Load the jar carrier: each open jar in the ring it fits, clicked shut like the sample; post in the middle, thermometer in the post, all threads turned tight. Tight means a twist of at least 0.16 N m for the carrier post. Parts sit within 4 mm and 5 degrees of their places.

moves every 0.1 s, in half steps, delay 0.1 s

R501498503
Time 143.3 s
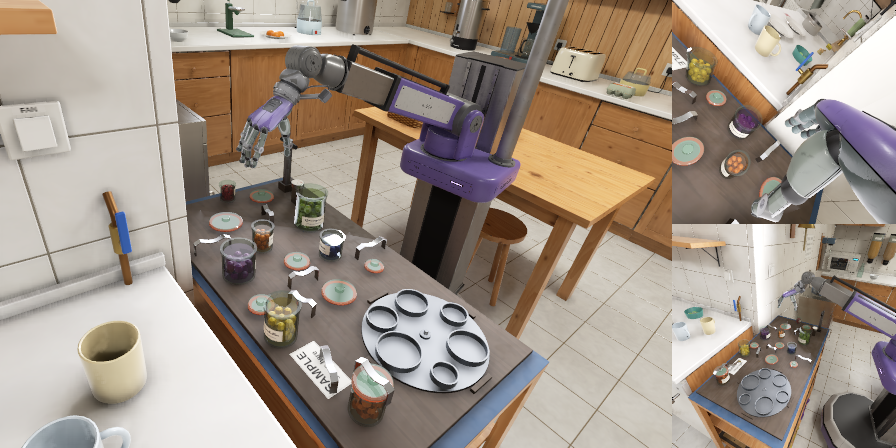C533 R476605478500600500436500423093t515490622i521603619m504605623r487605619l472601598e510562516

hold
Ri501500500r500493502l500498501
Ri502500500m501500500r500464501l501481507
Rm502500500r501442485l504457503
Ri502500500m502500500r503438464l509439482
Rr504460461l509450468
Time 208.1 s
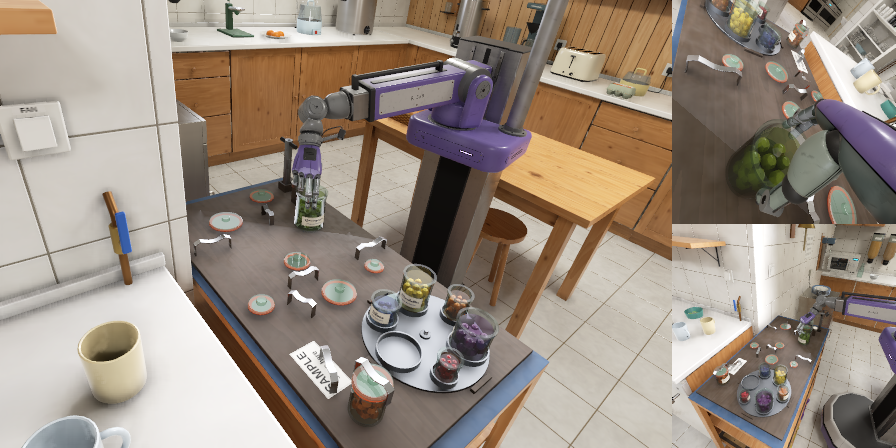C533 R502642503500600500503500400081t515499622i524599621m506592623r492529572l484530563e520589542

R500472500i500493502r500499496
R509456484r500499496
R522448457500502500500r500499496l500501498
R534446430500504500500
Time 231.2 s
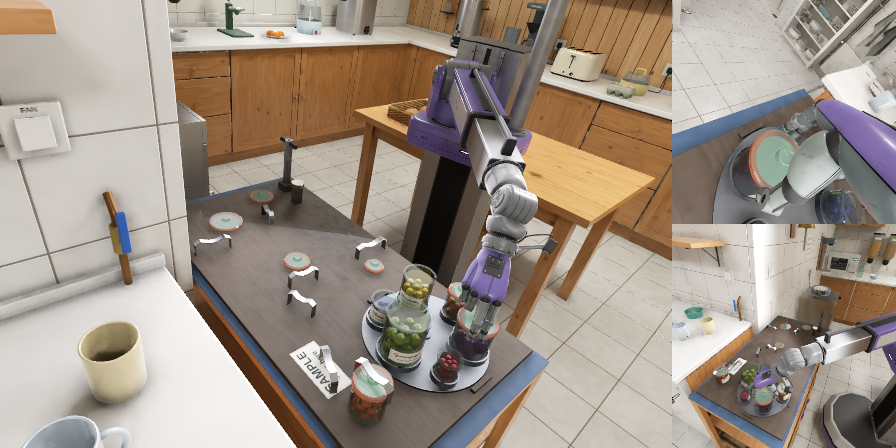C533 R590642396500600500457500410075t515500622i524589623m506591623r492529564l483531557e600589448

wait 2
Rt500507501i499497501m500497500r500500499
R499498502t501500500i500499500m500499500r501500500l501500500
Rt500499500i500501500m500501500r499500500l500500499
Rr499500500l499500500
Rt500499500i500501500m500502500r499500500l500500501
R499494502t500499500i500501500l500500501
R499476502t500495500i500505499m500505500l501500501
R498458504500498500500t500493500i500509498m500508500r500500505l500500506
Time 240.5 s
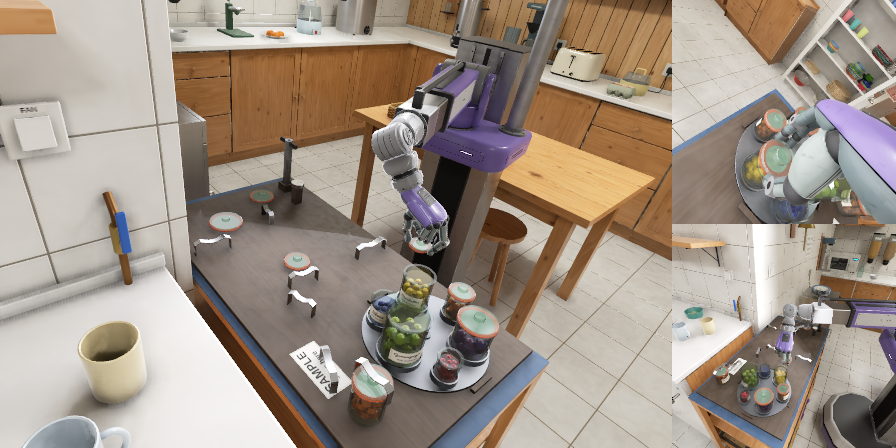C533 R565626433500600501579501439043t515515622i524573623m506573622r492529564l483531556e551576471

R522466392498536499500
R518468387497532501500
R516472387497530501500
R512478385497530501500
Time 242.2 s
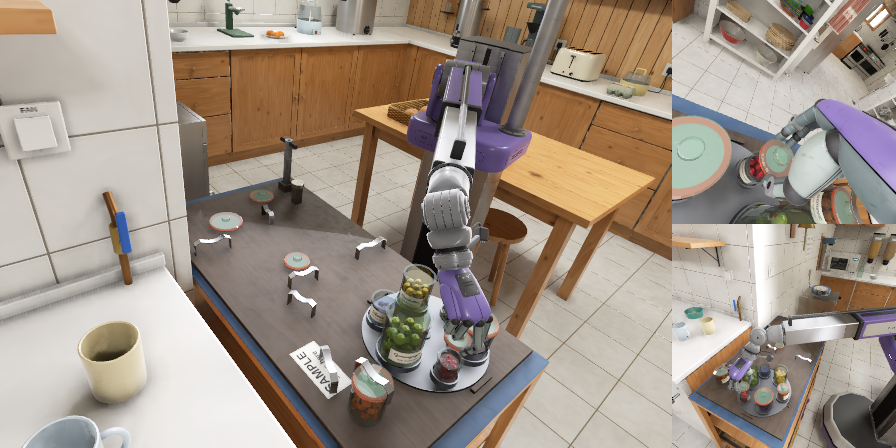C533 R573638379500600500538500408043t515515622i524573623m506573622r492529564l483531556e566585428

R499524502
R499536502
R501540503
R500534504
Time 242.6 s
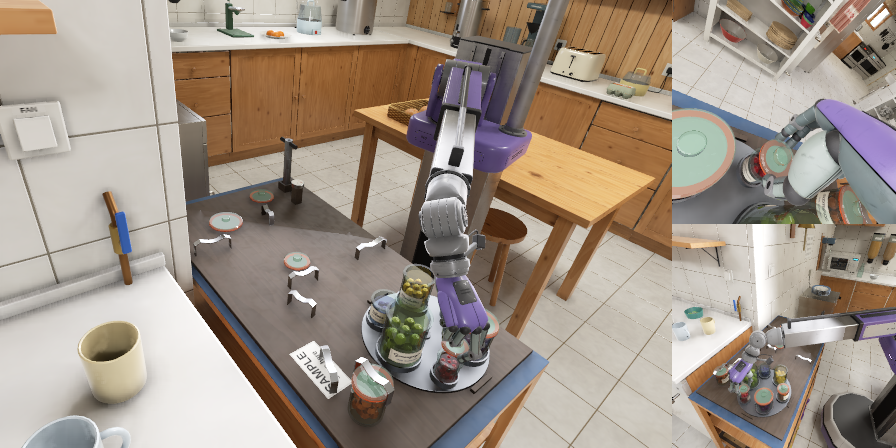C533 R573643379500600500538500408043t515515622i524572623m506573622r492529564l483531556e566590427

R500524504
hold
R499502502
hold
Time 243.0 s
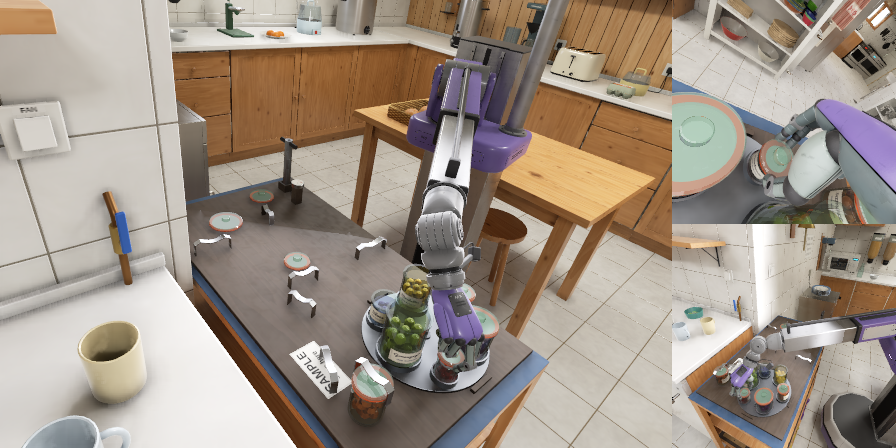C533 R573649379500600500538500408043t515515622i524573623m506573622r492529564l483531556e566595427

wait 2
R501496503t501508499i499495499m500497499r500500499
Rt499500500i500499500m500499500r500500501
Rt500499500i500501500m500501500r499500500
R498496504r500500499
Rt500499500i500501500m500501500r500500499
R499492502t500499500i500501500m500501500
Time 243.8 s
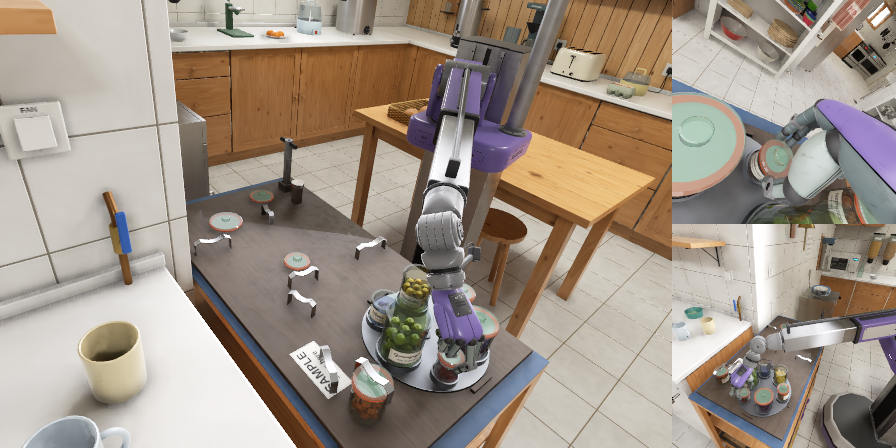C533 R573649379500600500538500408046t515513622i524574623m506574623r492529564l483531556e566595427

R501474503t500495500i500505500m500506500r500500501l500500501
R500450504t500493500i500511500m500510500r499501505l500500502
R494422508500502500500t500491500i500513500m500513500r499501505l499500507
R484400515500504500500t500491499i500513499m500513500l500500510
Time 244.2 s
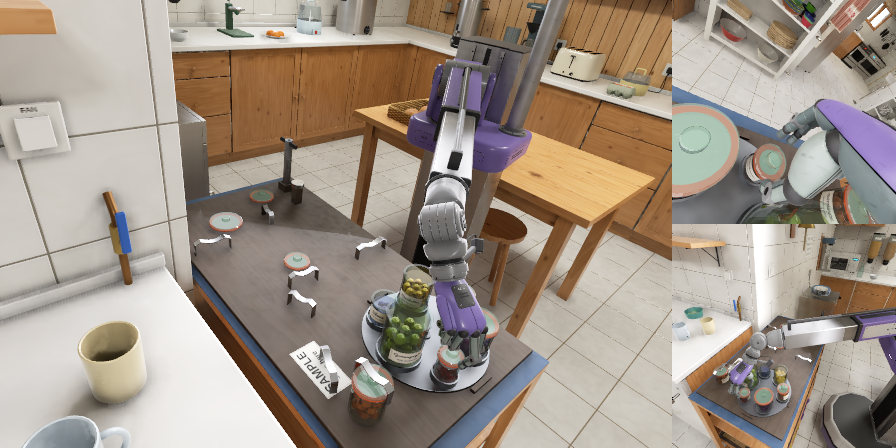C533 R573642379500600500538500407059t515507622i524582623m506582623r492529567l483531557e566591428

R466402533500508500500t500490499i500511498m500512500r500501508l500500506
R447414550500514500500t500491500i500510498m500511500r500501507l500501507
R429444565500520500500t500495500r500501506l500501506
R418470575500522500500l500501505
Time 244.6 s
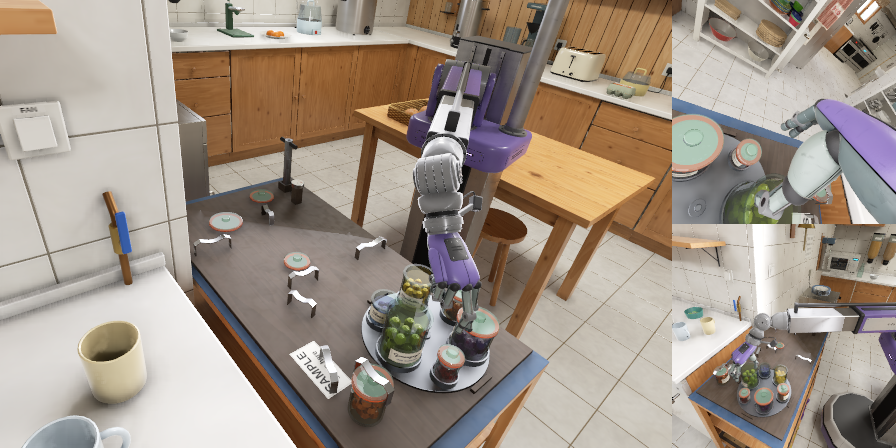C533 R565623386500600500531500405085t515496622i524596621m506596623r492530575l482531567e562574434

R411494581500524500500t500501500r500501502
R411508581500524500500
R414516580502522501500
R414518580502522501500
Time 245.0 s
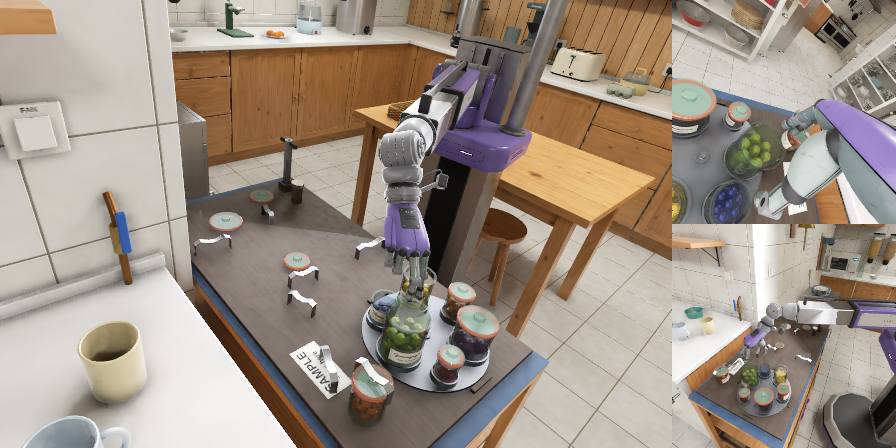C533 R547623403500600500514500401087t515496622i524598621m506599623r492531578l482532570e551572451

R414518580500524500500
R414516580500524500500
R413516581502524501500
R411516581502524501500
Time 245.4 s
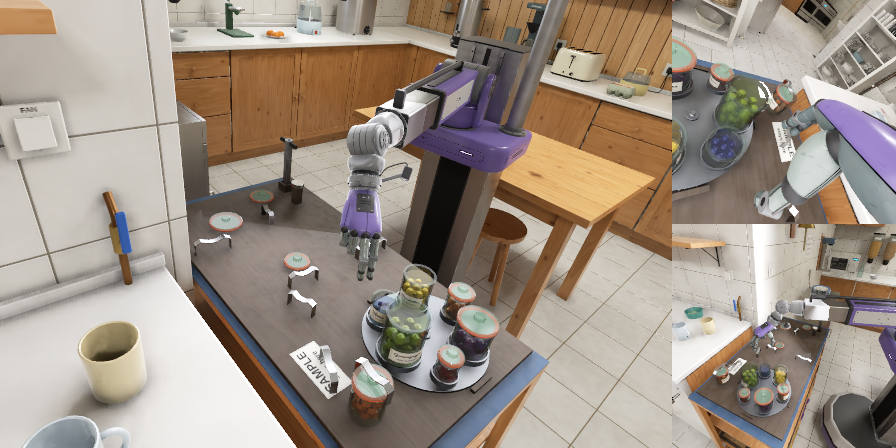C533 R528627419501600500497500400087t515497622i524598621m506599623r492531578l482532570e540576467

R412518579501522503500
R415518578501522503500
R413518581500524500500
R414516580500524500500
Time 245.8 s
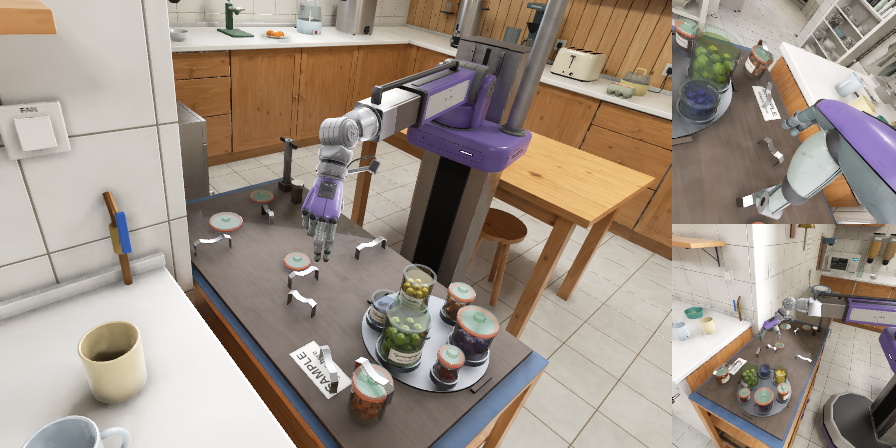C533 R510631435500600500480500402087t515497622i524598621m506599623r492531578l482532570e529579481

R414516580502524501500
R414518580502524501500
R414518580501524503500
R415518578501522503500
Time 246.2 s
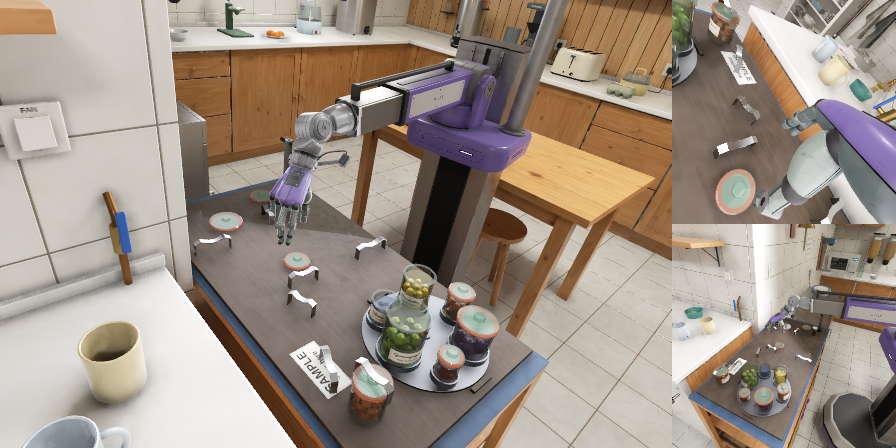C533 R492635452501600500463500407087t515497622i524598621m506599623r492531578l482532570e518583495

R412518579502524501500
R412516579500524500500
R414516580500524500500
R414518580501524503500
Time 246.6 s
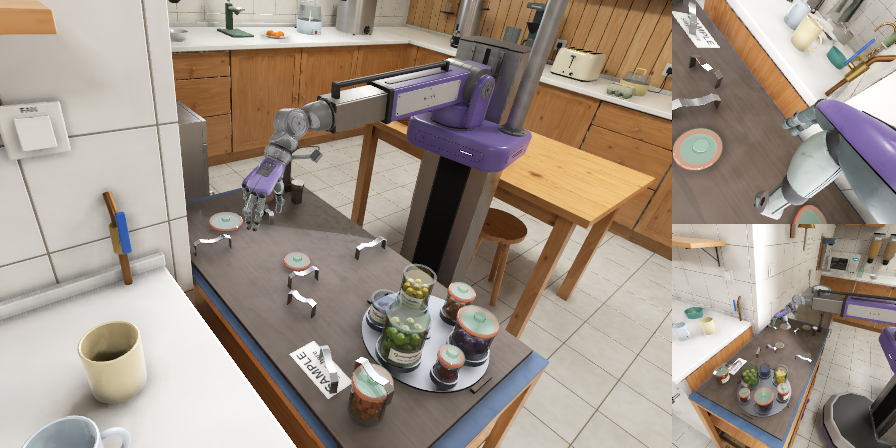C533 R473639468501600500448500414087t515497622i524598621m506599623r492531578l482532570e506586507

R415520578501524503500
R415522576502522501500
R418526575500522500500
R426528567499520502500
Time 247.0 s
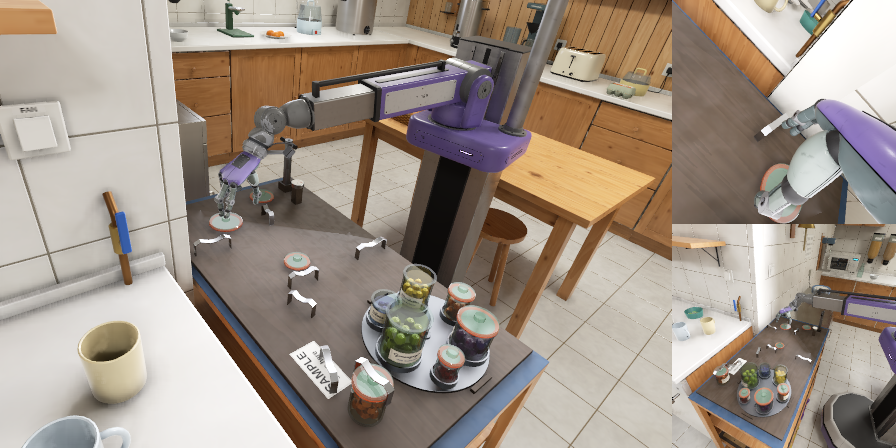C533 R455644484501600500435501424087t515497622i524598621m506599623r492531578l482532570e494590519

R447530550501514503500
R469528530502510501500
R487516514
R496506505
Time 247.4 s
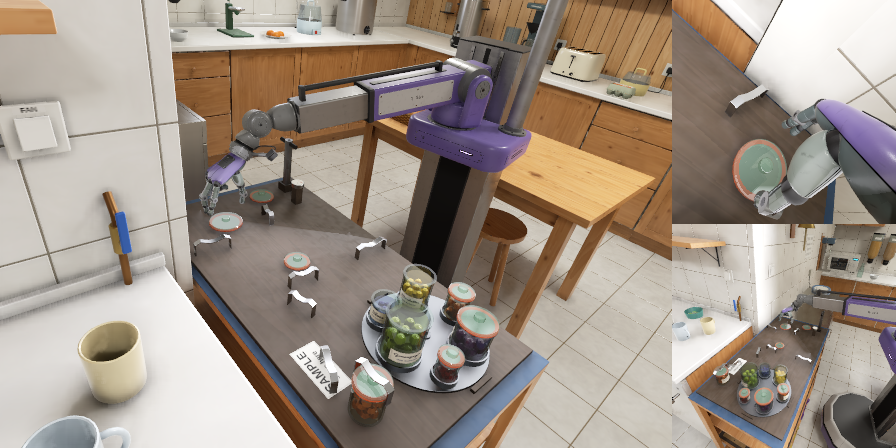C533 R445650493501600500427500431087t515497622i524598621m506599623r492531578l482532570e485595526

hold
R502498501
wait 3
R503498499
hold
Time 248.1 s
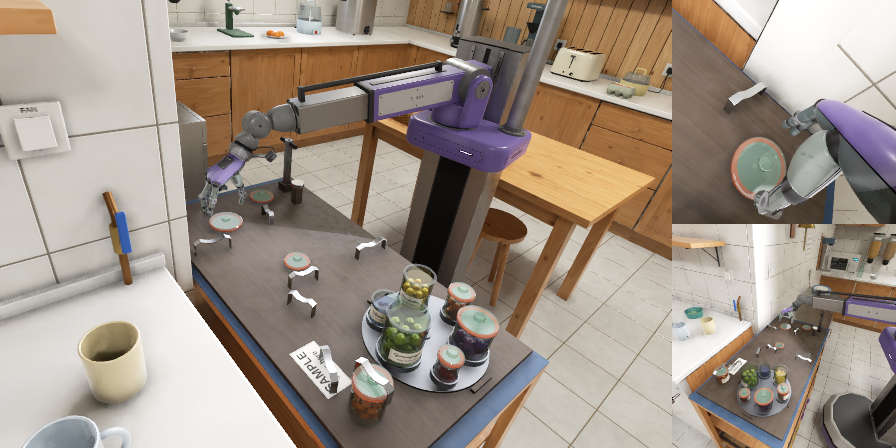C533 R445650493500600500427500431087t515497622i524598621m506599623r492531578l482532570e485596526

R503500499
hold
R502498501
hold
